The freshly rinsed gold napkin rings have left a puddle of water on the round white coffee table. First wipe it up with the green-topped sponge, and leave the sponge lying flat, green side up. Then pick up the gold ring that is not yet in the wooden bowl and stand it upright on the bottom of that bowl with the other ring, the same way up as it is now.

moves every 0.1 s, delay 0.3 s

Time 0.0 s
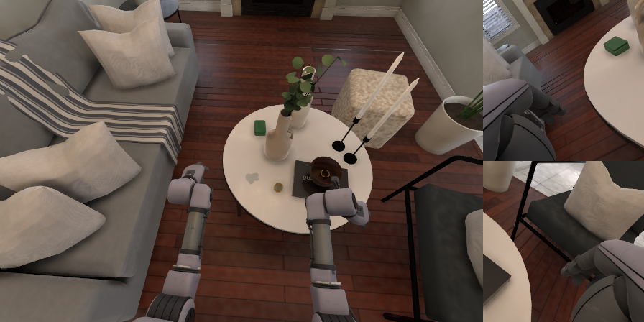C559 R594690309496599514600505492096t515488623i526605624m505606625r484606622l460602603e552651225 L461698343508599509501509400096t515512623i526395624m505394625r484394622l460398603e459648234

hold
R497498496501496500500 L494500500501503502500
R492494489503491501500 L484499499502509504500
R488492482504487501500 L474499497503513506500
R486490478505485501500 L469499496503515507500
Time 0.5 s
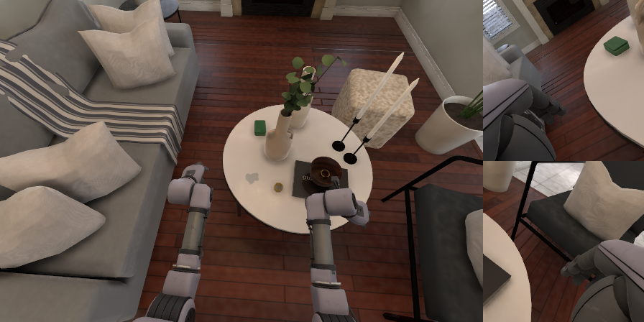C559 R594690309496599514600505493096t515488623i526605624m505606625r484606622l460602603e552651225 L461698343508599509501509400096t515512623i526395624m505394625r484394622l460398603e459648234

R486489478505483501500 L468499497504516508500
R487489479505483501500 L470499498504516508500
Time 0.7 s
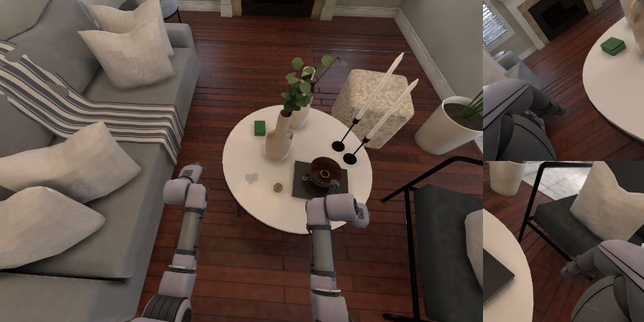C559 R592689306495598517600505500096t515488623i526605624m505606625r484606622l460602603e551652221 L457698343505599510493510401096t515512623i526395624m505394625r484394622l460398603e457649234

R487489480506484501500 L470499498504516508500
R486489479506484502500 L469499498503516508500
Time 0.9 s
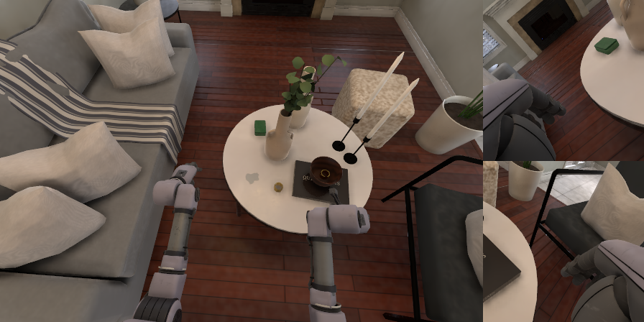C559 R589687302492598519599506512096t515488623i526605624m505606625r484606622l460602603e549653213 L450697342501599512481512403096t515512623i526395624m505394625r484394622l460398603e451650233

R486489479505483502500 L467499497503517508500
R487489479505483501500 L468499498504517508500
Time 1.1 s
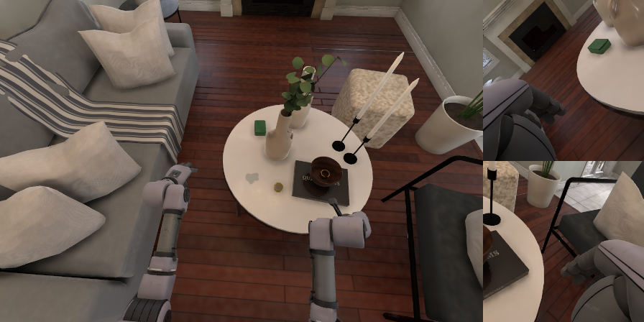C559 R586684298489597522597506525096t515488623i526605624m505606625r484606622l460602603e548654206 L443697342497599515469514406096t515512623i526395624m505394625r484394622l460398603e445651233

R488489479505484501500 L469499498504516508500
R487489479505484501500 L469500497504516508500
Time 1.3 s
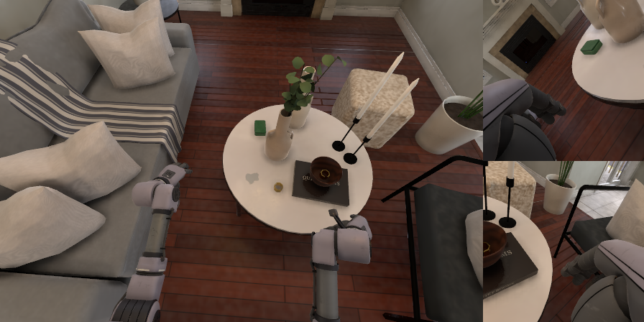C559 R583682293485596524593506536096t515488623i526605624m505606625r484606622l460602603e546654198 L437697342493598518457513411096t515512623i526395624m505394625r484394622l460398603e438651232

R487490481505485501500 L469500497503516508500
R489491483505486501500 L468499497503516508500
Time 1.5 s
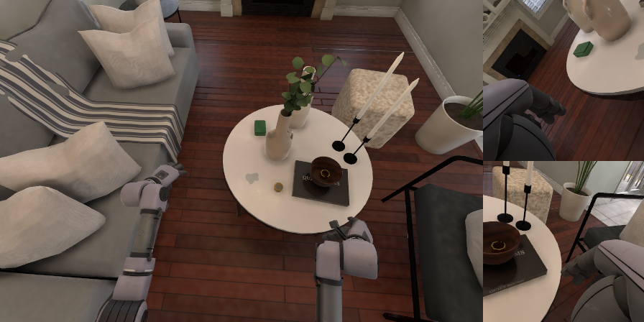C559 R580679289481595526588504547096t515488623i526605624m505606625r484606622l460602603e546654191 L430697342489597522446513417096t515512623i526395624m505394625r484394622l460398603e431650232

R492494489503490501500 L468498498504516508500
R497497495501496501500 L469499498504516507500
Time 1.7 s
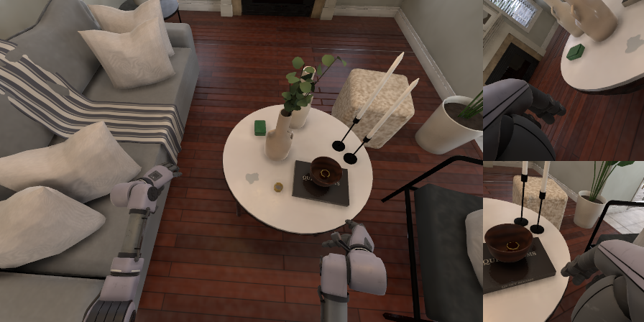C559 R577677285478594527582503557096t515488623i526605624m505606625r484606622l460602603e546653183 L423697341487596526436512424096t515512623i526395624m505394625r484394622l460398603e424649232

L468499498504516508500
L467499498504516508500
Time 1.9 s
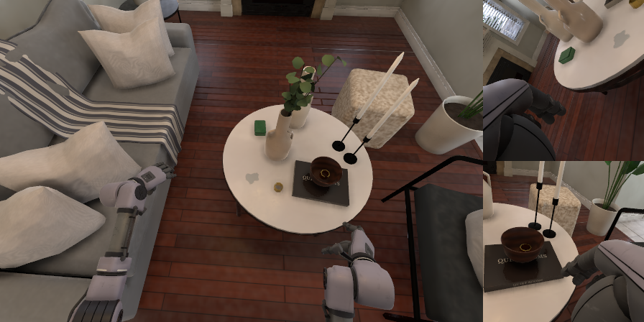C559 R575675282475593527576501565096t515488623i526605624m505606625r484606622l460602603e547651177 L417696341484594530427510432096t515512623i526395624m505394625r484394622l460398603e418647232

L470500497503515507500
L475500498502513506500
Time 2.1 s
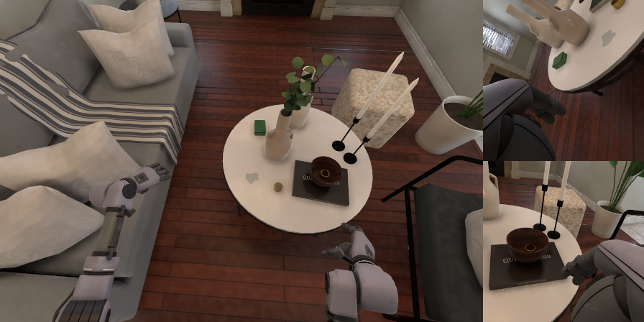C559 R575675281474593527575502566096t515488623i526605624m505606625r484606622l460602603e548651175 L410696340483592535419507442096t515512623i526395624m505394625r484394622l460398603e412645232

L483499499502509505500
hold
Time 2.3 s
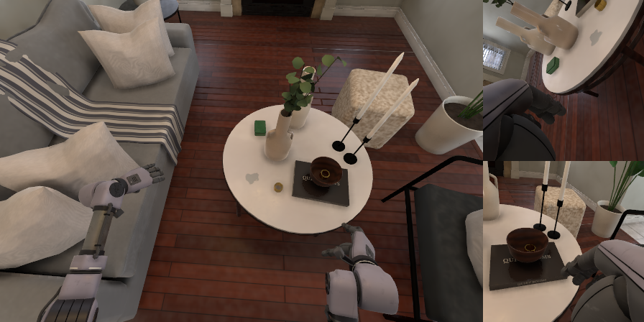C559 R575675281474593527575502566096t515488623i526605624m505606625r484606622l460602603e548651175 L403696340482590540413504452096t515512623i526395624m505394625r484394622l460398603e406642233

hold
hold
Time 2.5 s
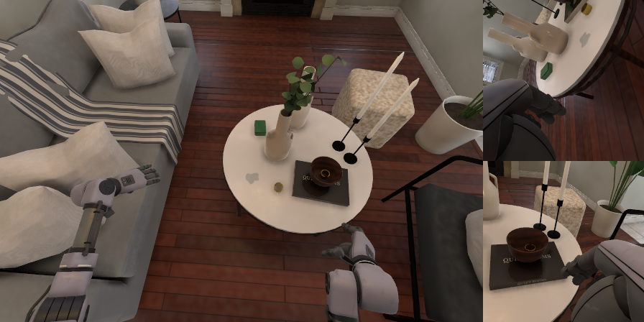C559 R575675281474593527575502566096t515488623i526605624m505606625r484606622l460602603e548651175 L398696340482589543409501460096t515512623i526395624m505394625r484394622l460398603e402640234

L500500500
B503499498
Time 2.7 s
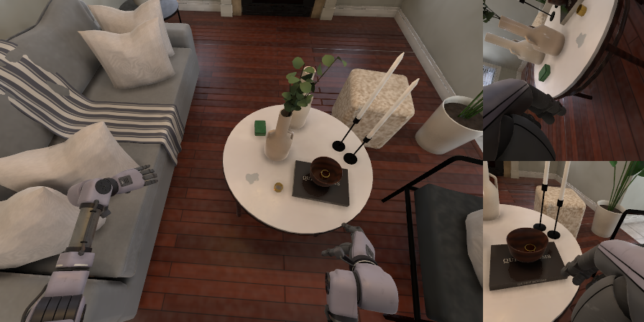C559 R575675281474593527575502566096t515488623i526605624m505606625r484606622l460602603e548651175 L397695340482588544408500461096t515512623i526395624m505394625r484394622l460398603e401639234

B510497493
B520493487
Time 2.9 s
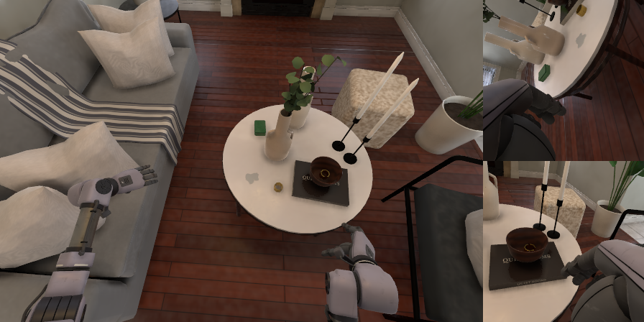C559 R575675281474593527575502566096t515488623i526605624m505606625r484606622l460602603e548651175 L397696340482588544408500461096t515512623i526395624m505394625r484394622l460398603e401639234

B530489480
B539486474
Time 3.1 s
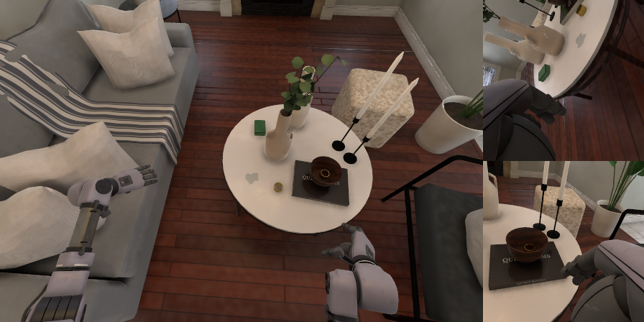C559 R574675281474593527575502566096t515488623i526605624m505606625r484606622l460602603e548651175 L397696339481588543408500461096t515512623i526395624m505394625r484394622l460398603e401639234

B547483468
B554480464
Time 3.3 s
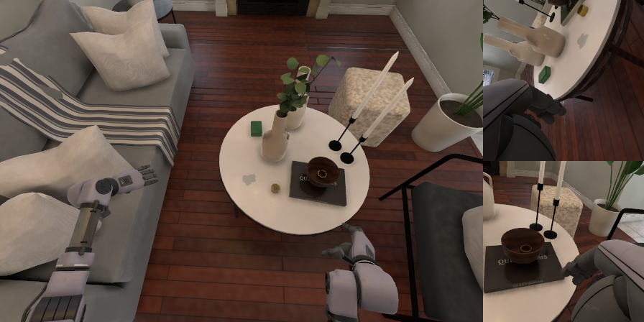C560 R574675281474593527575502566096t515488623i526605624m505606625r484606622l460602603e548650174 L397696339481588543408500461096t515512623i526395624m505394625r484394622l460398603e400639233

B560477460
B562476458
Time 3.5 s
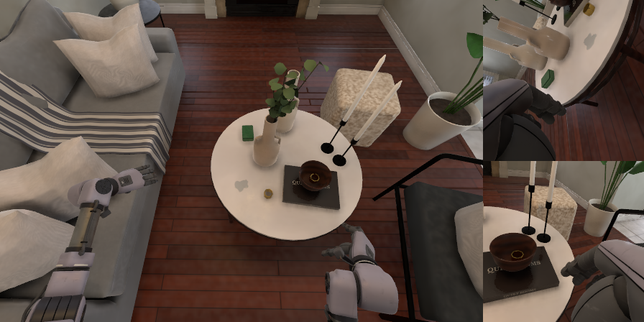C559 R575675281474593527575502566096t515488623i526605624m505606625r484606622l460602603e547651173 L397696340482588544408500461096t515512623i526395624m505394625r484394622l460398603e399639231

B564474456
B565474455
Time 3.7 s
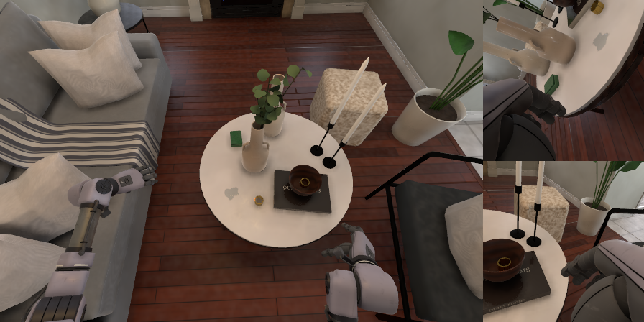C559 R574675281474593527575502566096t515488623i526605624m505606625r484606622l460602603e547650173 L397696339481588543408500461096t515512623i526395624m505394625r484394622l460398603e399639230

B565475456
B563476457
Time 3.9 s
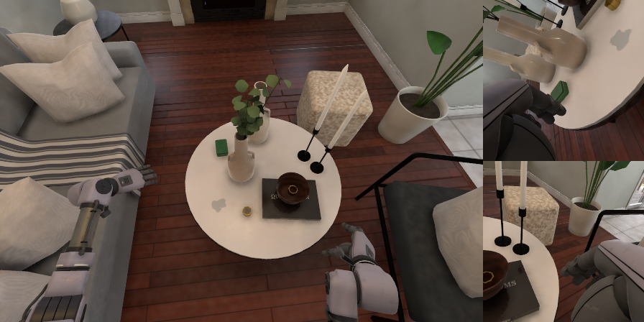C559 R575675281474593527575502566096t515488623i526605624m505606625r484606622l460602603e547651172 L397695340481588544408500461096t515512623i526395624m505394625r484394622l460398603e399639229

B560477459
B554479463
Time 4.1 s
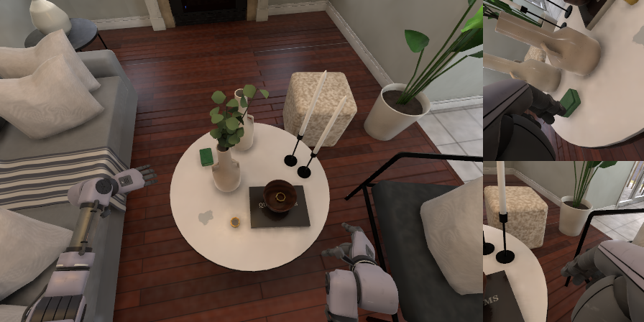C559 R575675281474593527575502566096t515488623i526605624m505606625r484606622l460602603e547651172 L397696340481588543408500461096t515512623i526395624m505394625r484394622l460398603e399639230

B547482468
B538486474
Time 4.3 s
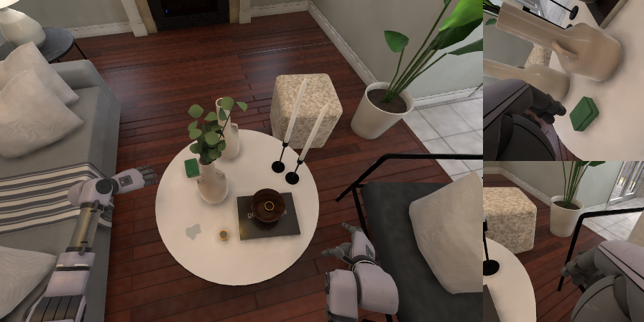C559 R575675281474593527575502566096t515488623i526605624m505606625r484606622l460602603e547651172 L397695340481588543408500461096t515512623i526395624m505394625r484394622l460398603e399639230

R498501497500500500500 B529490480
R498501497 B520493487
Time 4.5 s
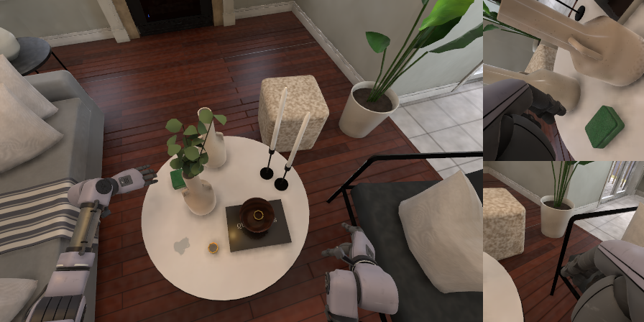C559 R575675281474593527575502566096t515488623i526605624m505606625r484606622l460602603e548651174 L397695340481588543408500461096t515512623i526395624m505394625r484394622l460398603e401639234

B510496494
hold
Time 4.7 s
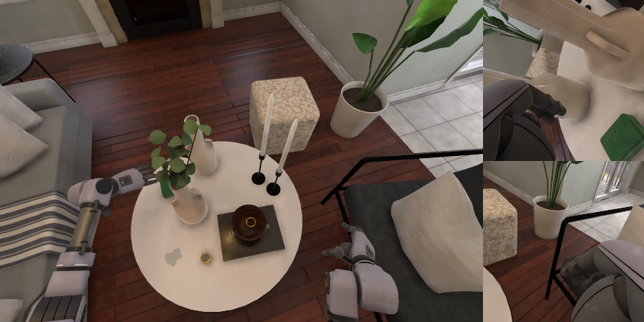C559 R575675281474593527575502566096t515488623i526605624m505606625r484606622l460602603e547651173 L397696340481588543408500461096t515512623i526395624m505394625r484394622l460398603e400639232

hold
hold
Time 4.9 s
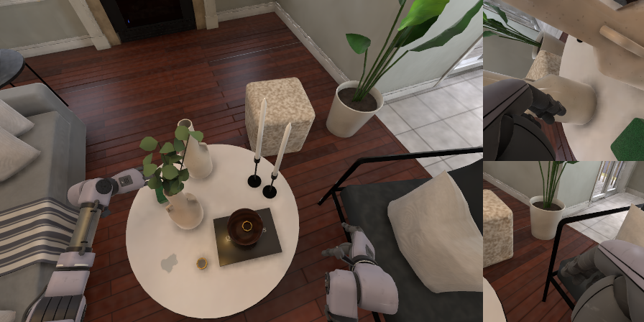C559 R575675281474592528575501566096t515488623i526605624m505606625r484606622l460602603e548651174 L397695340481588543408500461096t515512623i526395624m505394625r484394622l460398603e400639233

hold
hold
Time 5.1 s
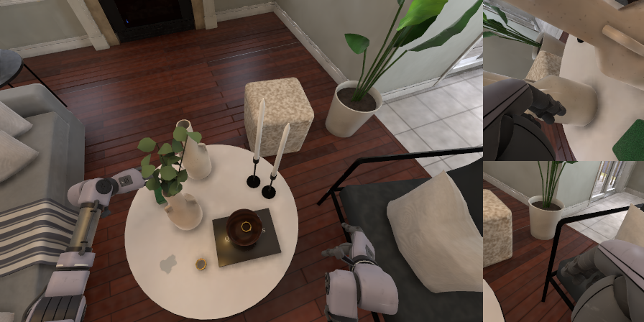C559 R575675281474593528575502566096t515488623i526605624m505606625r484606622l460602603e548651175 L397696340481588543408500461096t515512623i526395624m505394625r484394622l460398603e401639234

hold
hold
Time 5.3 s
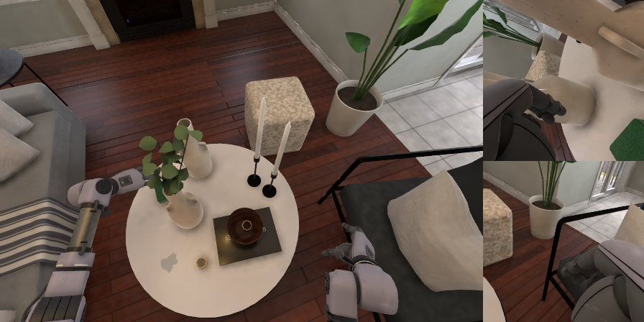C559 R574675281474592527575502566096t515488623i526605624m505606625r484606622l460602603e548650175 L397696339481588543408500461096t515512623i526395624m505394625r484394622l460398603e401639234

hold
hold
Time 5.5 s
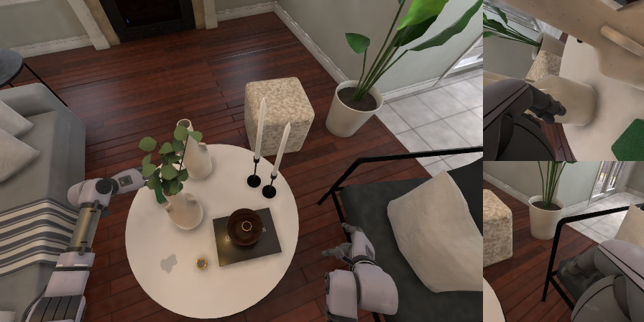C559 R575675281474592528575501566096t515488623i526605624m505606625r484606622l460602603e548651175 L397696340481588544408500461096t515512623i526395624m505394625r484394622l460398603e401639234

R500501500 L500501500
R500505500e500505500 L500505500e500505500
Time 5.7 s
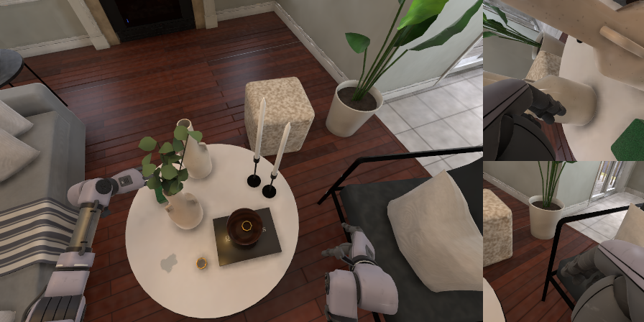C559 R575675281474593528575502566096t515488623i526605624m505606625r484606622l460602603e548651175 L397696340481588543408500461096t515512623i526395624m505394625r484394622l460398603e401639234

R500512500e500512500 L500512500e500512500
R500519500e500519500 L500519500e500519500
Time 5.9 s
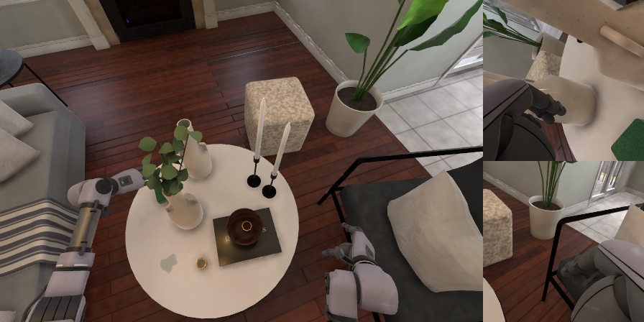C559 R575675281474592528575502566096t515488623i526605624m505606625r484606622l460602603e548651175 L397696340481588543408500461096t515512623i526395624m505394625r484394622l460398603e401639234

R500524500e500521499 L500525500e501522501
R500527500e500522498 L500527500e502523501
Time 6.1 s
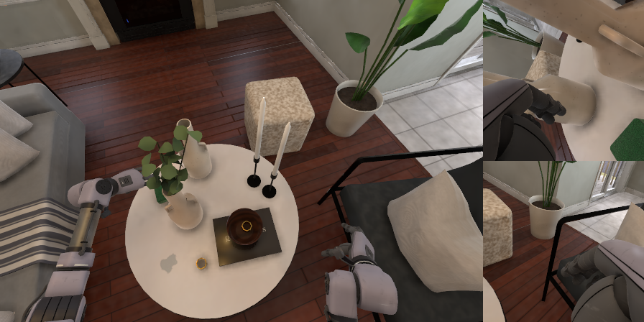C559 R575675281474593528575502566096t515488623i526605624m505606625r484606622l460602603e548650175 L397696340481588543408500461096t515512623i526395624m505394625r484394622l460398603e401638234

R500523500e500521499 L500523500e501522500
R500522500e500521499 L500522500e500521500
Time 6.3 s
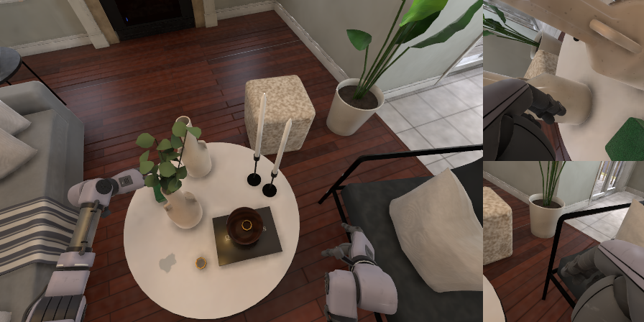C559 R575676281474593528575501566096t515488623i526605624m505606625r484606622l460602603e548649175 L397696340481588543408500461096t515512623i526395624m505394625r484394622l460398603e401638234

R500522500e500522500 L500522500e500522500
R500522500e500522500 L500522500e500522500
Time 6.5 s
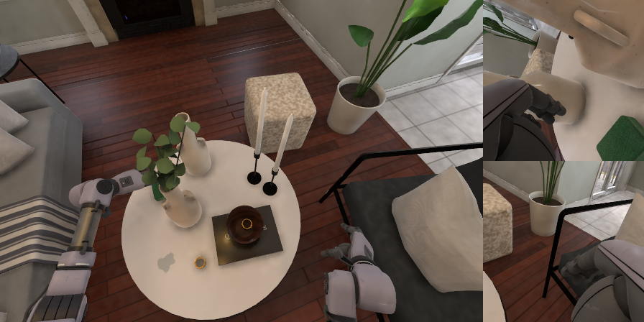C559 R575677281474593528575502566096t515488623i526605624m505606625r484606622l460602603e548649174 L397697340481588543408500461096t515512623i526395624m505394625r484394622l460398603e401638235

R500521500e500522500 L500521500e500522500
R500522500e500522500 L500521500e500522500
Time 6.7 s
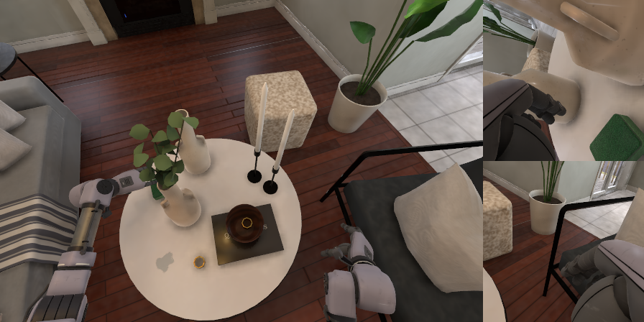C559 R574677281474592528575501566096t515488623i526605624m505606625r484606622l460602603e548649174 L397698340481588543408500461096t515512623i526395624m505394625r484394622l460398603e401638235

R500521500e500522500 L500520500e500522499
R500519500e500522501 L500519500e499522499
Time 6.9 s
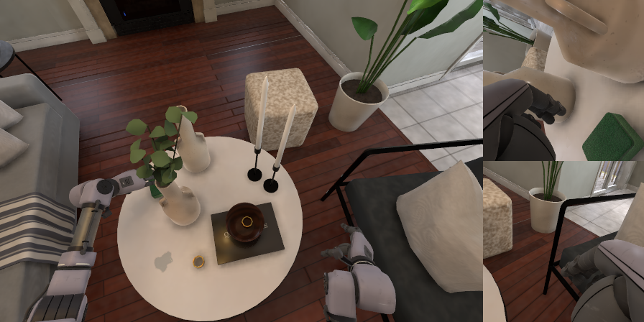C559 R575677281474592528575502566096t515488623i526605624m505606625r484606622l460602603e548649174 L397697340481588543408500461096t515512623i526395624m505394625r484394622l460398603e401638235

R500513500e500521502 L500514500e498519498
hold
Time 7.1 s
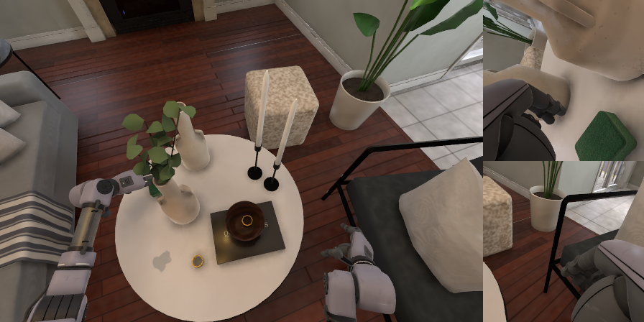C559 R575677281474592528575501566096t515488623i526605624m505606625r484606622l460602603e548650174 L397697340481588543408500461096t515512623i526395624m505394625r484394622l460398603e401639235

hold
hold
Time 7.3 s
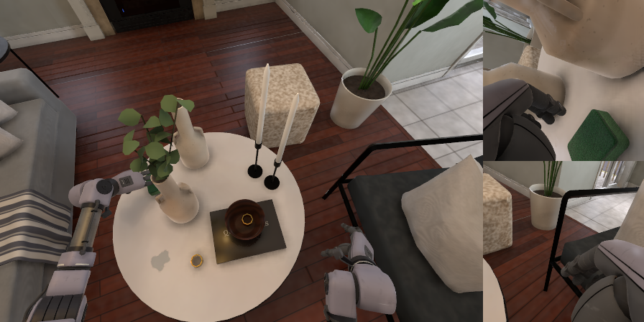C559 R575676281474593527575502566096t515488623i526605624m505606625r484606622l460602603e548649174 L397696340482588543408500461096t515512623i526395624m505394625r484394622l460398603e401638235

hold
hold
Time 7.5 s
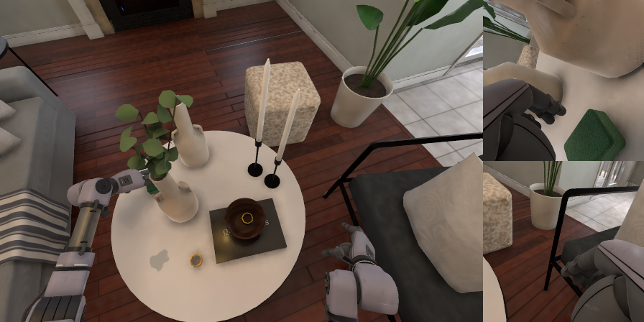C559 R575674281474592528575501566096t515488623i526605624m505606625r484606622l460602603e548651175 L397695340481588543408500461096t515512623i526395624m505394625r484394622l460398603e401639234

L505507504t500499501i500501501m500502500r500502500l500501501
L510514510t500495501i500505501m500505500r500505500l501504502
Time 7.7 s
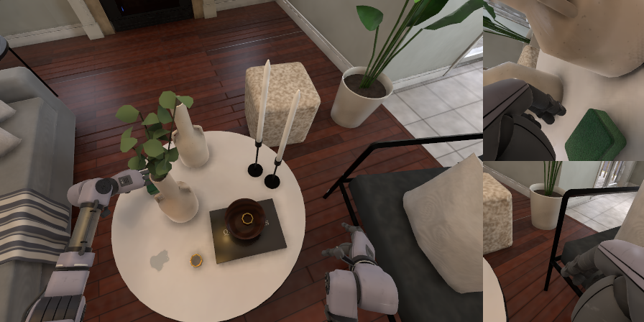C559 R574675281474592528575502566096t515488623i526605624m505606625r484606622l460602603e548651175 L397695340481588543408500461096t515512623i526395624m505394625r484394622l460398603e401639234

L515521515t500492501i499508501m500508500r501508500l501506503
L515525517500501500500t500490501i499509500m500510500r501510500l502507503
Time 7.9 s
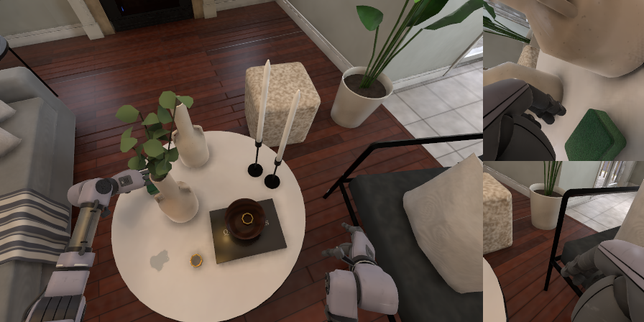C559 R575675281474592528575502566096t515488623i526605624m505606625r484606622l460602603e548651175 L397696340481588543408500461096t515512623i526395624m505394625r484394622l460398603e401639234

L512527514t500490500i500506499m500511500r501511500l501506503
L506527510t500489500m500511500r501511500l501506502
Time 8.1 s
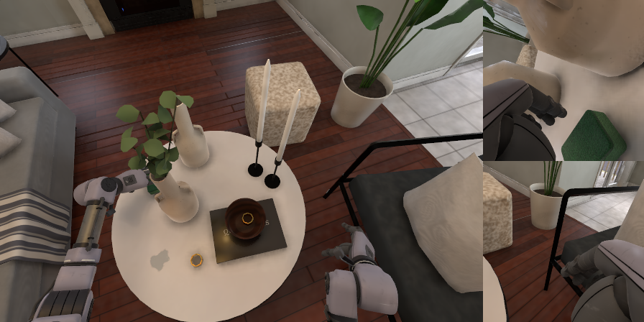C559 R574675281474593528575502566096t515488623i526605624m505606625r484606622l460602603e548651175 L400699342482588543408500461095t515509624i525400626m505397625r484397622l461401605e404640237

L502524506t500489500i500504499m500511500r501510500l501507502
L500519503t500489500i499507499m500511500r501510500l502508502
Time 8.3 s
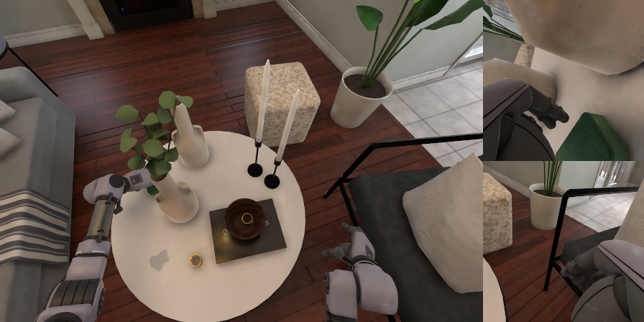C559 R575675281474593528575501566096t515488623i526605624m505606625r484606622l460602603e547651175 L403705346482588544408500462082t515502625i525407627m505404625r485404622l462405607e408640242

L500511501t500495500i499509500m500505500r500505500l502508501
L500505500t500496500i499510500m500505500r500505500
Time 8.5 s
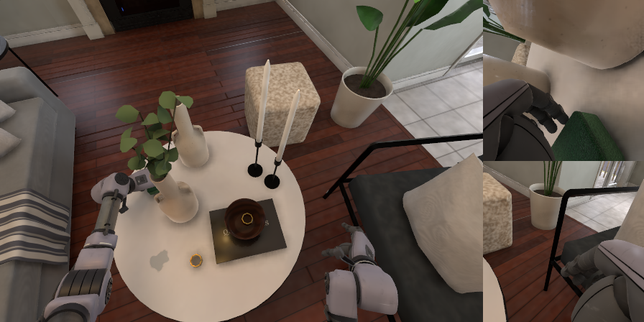C559 R575675281474593528575501566096t515488623i526605624m505606625r484606622l460602603e548651175 L404711348482588543408500462071t515496624i525409626m505411625r485411622l463409608e412639247

Lt500496500i500505500m500504500r500504500l501504500
Li500505500m500504500l501503500
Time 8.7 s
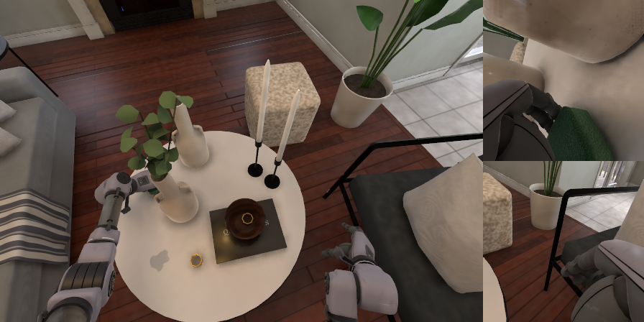C559 R574675281474592528575501566096t515488623i526605624m505606625r484606622l460602603e548651175 L404714348482588544408500462061t515490624i524414625m505417625r486417622l464414609e413637251

hold
Lt500495500
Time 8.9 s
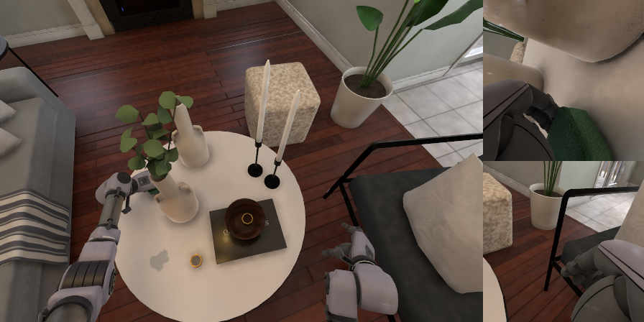C559 R575675281474592528575501566096t515488623i526605624m505606625r484606622l460602603e548651175 L404714349482588544408500462058t515490624i524417626m505418625r486418622l465418610e413637251

Lt501493500i500504500r500503500l500502500
Lt502476497i499512499m500506499r500505500l501504500
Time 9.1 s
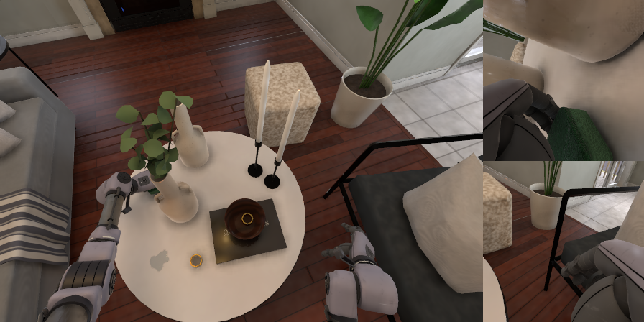C559 R575675281474592528575502566096t515488623i526605624m505606625r484606622l460602603e548651175 L404714349482588544408500462056t515490624i524418625m505420625r486420622l465420610e413637252

Lt503463491i498520497m500511498
Lt503465490i498520496m500512497r501506500l501504500
